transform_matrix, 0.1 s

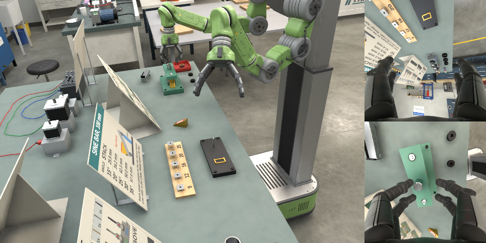R 536 -257 157, 1 -1 -100, -96 28 -1, 44, tips 19 -31 146, 18 29 145, -18 29 145, -18 -29 145. L 535 435 284, 30 57 -77, -88 47 0, 126, tips 18 74 147, 18 -74 147, -18 -74 147, -18 74 147. Base. Camera 851 1256 737, -18 -82 -54, -96 27 -8
right matrix: -0.282 -0.960 0.008 0.536 -0.960 0.282 -0.005 -0.257 0.003 -0.009 -1.000 0.157; gripper: 0.044; thumb: 0.019 -0.031 0.146; index: 0.018 0.029 0.145; middle: -0.018 0.029 0.145; ring: -0.018 -0.029 0.145
left matrix: -0.360 -0.882 0.304 0.535 -0.677 0.471 0.566 0.435 -0.643 -0.002 -0.766 0.284; gripper: 0.126; thumb: 0.018 0.074 0.147; index: 0.018 -0.074 0.147; middle: -0.018 -0.074 0.147; ring: -0.018 0.074 0.147
base: 0.000 0.000 0.000

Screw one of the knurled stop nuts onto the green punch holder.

right matrix: -0.557 -0.830 -0.003 0.505 -0.830 0.557 -0.003 -0.255 0.004 0.001 -1.000 0.159; gripper: 0.030; thumb: 0.019 -0.020 0.144; index: 0.018 0.015 0.142; middle: -0.018 0.015 0.142; ring: -0.018 -0.015 0.142
left matrix: -0.360 -0.882 0.304 0.535 -0.676 0.471 0.566 0.435 -0.643 -0.002 -0.766 0.285
